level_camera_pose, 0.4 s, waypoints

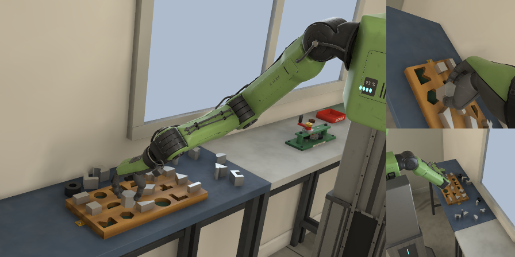R -101 698 1203, 1 99 17, -96 -4 28, 30, tips 14 25 124, 24 70 126, 6 70 125, -10 43 56. Camera 786, 4 37 93, 99 -12 0
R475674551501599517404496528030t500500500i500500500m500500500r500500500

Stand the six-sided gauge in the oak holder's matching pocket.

R475681549503599514404499527016t502528491i498484496m499486495
